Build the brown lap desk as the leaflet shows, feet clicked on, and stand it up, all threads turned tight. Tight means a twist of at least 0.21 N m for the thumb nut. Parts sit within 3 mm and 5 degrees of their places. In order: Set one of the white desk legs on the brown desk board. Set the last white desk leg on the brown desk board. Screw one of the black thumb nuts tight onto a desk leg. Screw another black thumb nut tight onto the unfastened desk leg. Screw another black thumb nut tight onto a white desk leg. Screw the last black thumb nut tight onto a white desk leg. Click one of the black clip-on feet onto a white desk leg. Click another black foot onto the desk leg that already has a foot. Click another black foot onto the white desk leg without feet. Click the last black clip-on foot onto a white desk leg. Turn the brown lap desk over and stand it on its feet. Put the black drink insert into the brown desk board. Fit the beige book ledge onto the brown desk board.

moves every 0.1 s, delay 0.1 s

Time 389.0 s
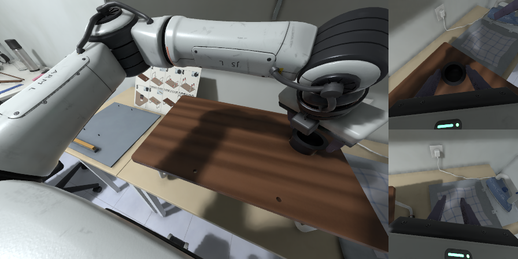C545 R649557282544576548574500433045e630533179 L578563307557576530546500411079e471514317 E522545

L500513500
L500512500
L500507500
hold
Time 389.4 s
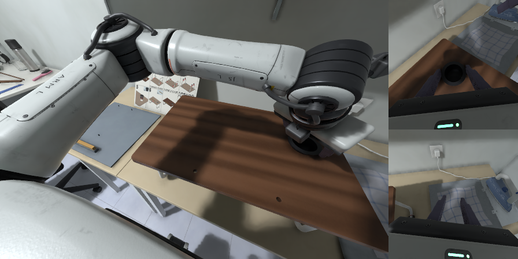C545 R649557282544576548574500433045e630533179 L578568307557576530546500411079e471517317 E522545

hold
L500500500500500501514
hold
L500500500500500500500
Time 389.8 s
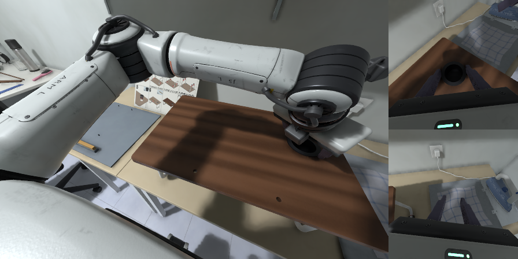C545 R649557282544576548574500433045e630533179 L578569307557577530546501411079e471517317 E522545

hold
hold
hold
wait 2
L494485500500499500497
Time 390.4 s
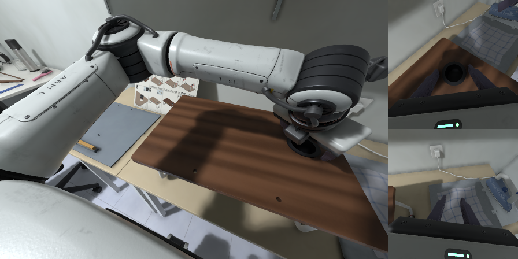C545 R649557282544576548574500433045e630533179 L578569307557577530546501411093e471517317 E522545

L486471501500498500500e489481498
L470474507500494500500
L456485514500490501500
L447493521500487501497
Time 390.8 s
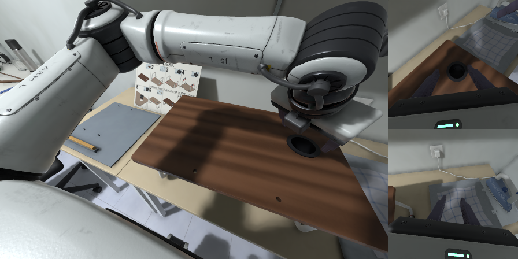C545 R649557282544576548574500433045e630533179 L569559309555577534552501414090e461510318 E522545

L444498523500485500500
L443500523500485500497
L442501524500485501500e456497500
L442501524500484501497e456496497
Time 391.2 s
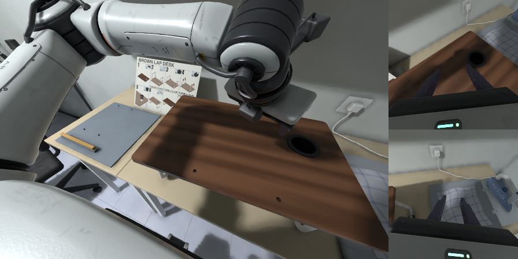C545 R649557282544576548574500433045e630533179 L544558319547576545569500427084e442509320 E522545

L442501524500484501500
L442500523500485501497
L441501523500485501500
L441502522500484501497
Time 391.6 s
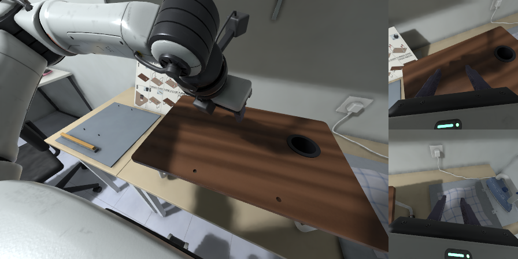C545 R649557282544576548574500433045e630533179 L519558329535576554583501445078e421511317 E522545

L442502522500484500500e457508485
L442503522500484500497e458509482
R500500500 L441504521500484501500e460512481
L441505521500483501497e463514480
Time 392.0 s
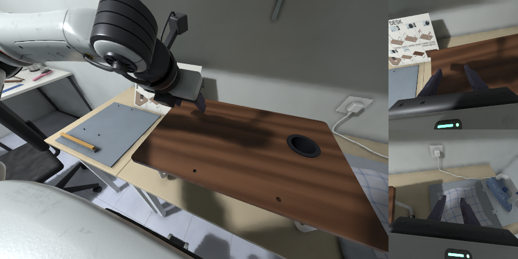C545 R649557282544576549574500433045e630533179 L496559338524576560593500463072e407515312 E522545

L441505520500483501500
L441506519500483501497
L441508518500483500500
L441510517500483500497
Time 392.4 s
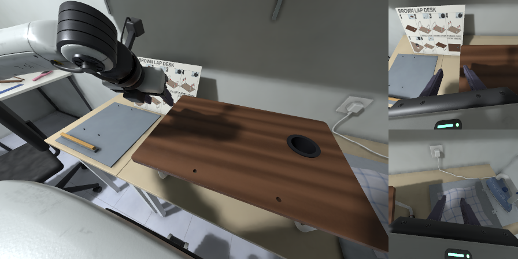C545 R649557282544576548574500433045e630533179 L470561346508576564599500488066e391522302 E522545

L441512515500483501500
L441514512500482501497
L441516510500482500500
L442518508500482500497
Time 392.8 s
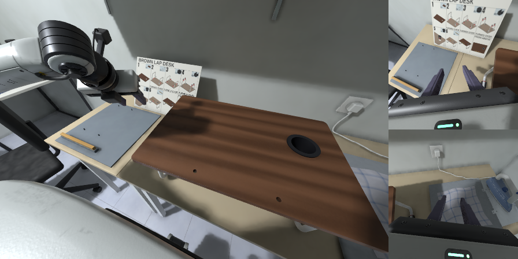C545 R649558282544576548574500433045e630533179 L440567353489577563598500517060e377533286 E522545

L442519506500481501500
L442521503501480501497
L443522502501481500500
L444523501500482500497e492510477
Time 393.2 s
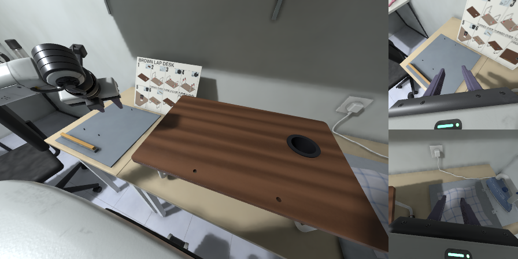C545 R649557282544576548574500433045e630533179 L414576355471576558589500545054e371538274 E522545

L444525499500482500500e495510480
L444524499500481500497e495506483
L445524499500481500500e497505487
L445525499500482501497e497502490
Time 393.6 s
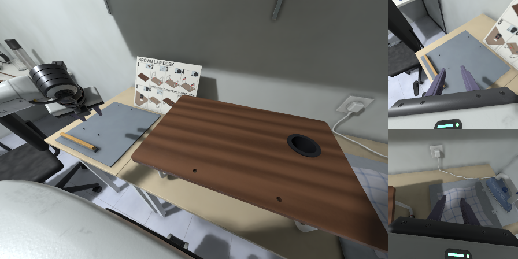C545 R649557282544576548574500433045e630533179 L389587355456577547573500568048e369541267 E522545

L445524499500482501500e498501493
L445524498500482500497
L447523499501483500500
L455520498501485500500
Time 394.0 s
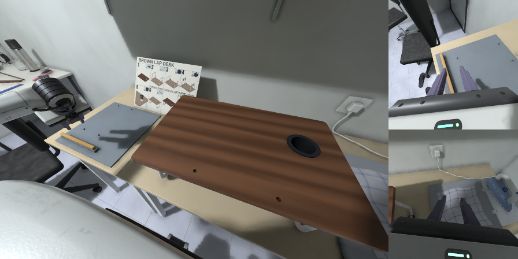C545 R649558282544576548574500433045e630533179 L367597355446577535554500584042e369541265 E522545

L467516499500488500500
L483508500
L495502500
L500499500500500501497
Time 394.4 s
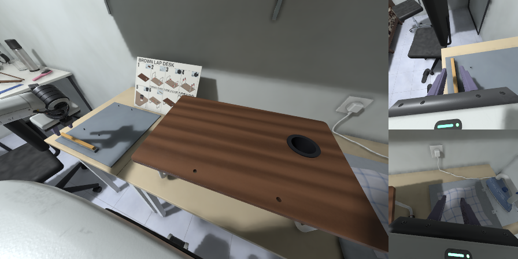C545 R649557282544576548574500433045e630533179 L352604354441577525539500592042e369540266 E522545

L500499500500500501497
L500500500500500500500
L501500500500500499497
L501500500
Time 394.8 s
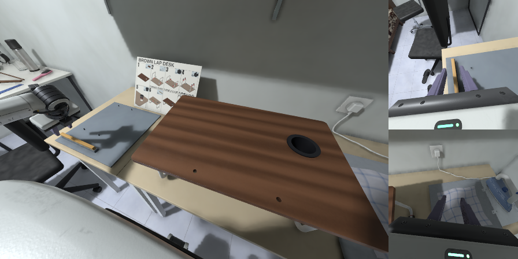C545 R649557282544576548574500433045e630533179 L352604354440576525539500592042e369540267 E522545

hold
hold
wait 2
L499510501
L498520501
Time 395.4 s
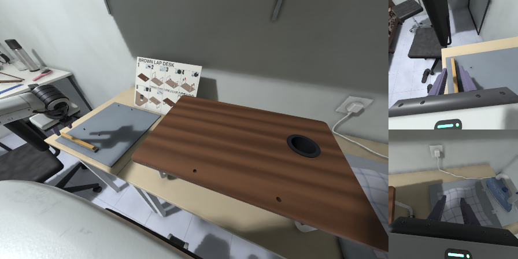C545 R649557282544576548574500433045e630533179 L352604354441577525539500592039e369540267 E522545

L497522501
L498520501
L498518501
L498516501
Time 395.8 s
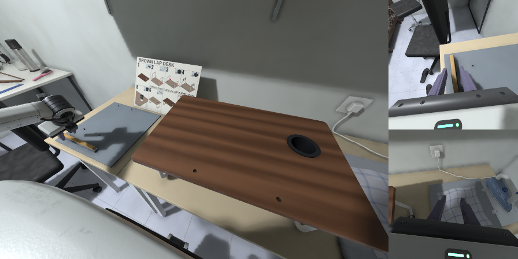C545 R649557282544576548574500433045e630533179 L351615355441577525539500592039e370540270 E522545

L499509501
hold
hold
L500500499500499500461
hold
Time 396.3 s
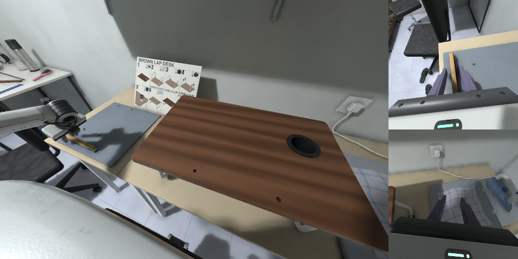C545 R649557282544576548574500433045e630533179 L351617355441577525538500592039e370539271 E522545

L500500500
hold
hold
hold
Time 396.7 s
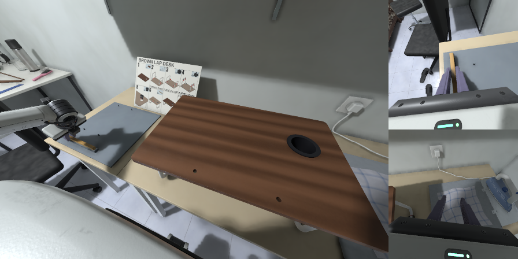C545 R649557282544576548574500433045e630533179 L351617355441577524538500592013e370539271 E522545

L500498500
L500487500
L500475500
L500471500e498504491
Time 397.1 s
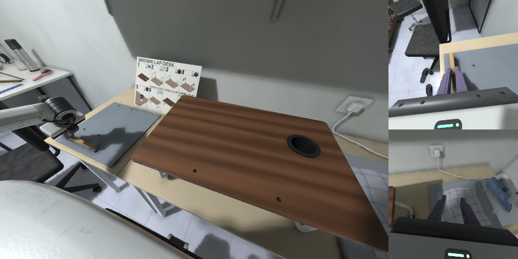C545 R649557282544576548574500433045e630533179 L351613355441577525538500592012e370539270 E522545

L500475500
L500486500500500501500
hold
hold
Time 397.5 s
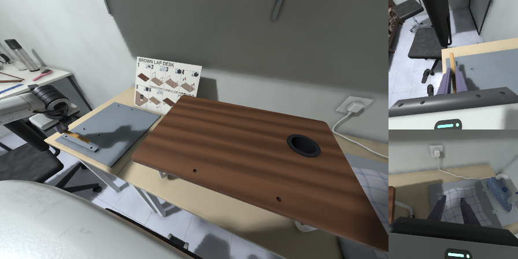C545 R649557282544576548574500433045e630533179 L351604355440576525538500592012e369540267 E522545

L500500500
L502498500500501500500
L516490500500508500500
L531482500500515500500
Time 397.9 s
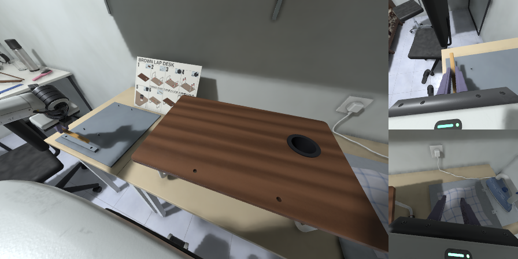C545 R649557282544576548574500433045e630533179 L352603355441576526540500592012e369540267 E522545

L539477498500519500500
L542475498500521500500e497505482
L543475499499521499500e498508486
L544475499499521499500
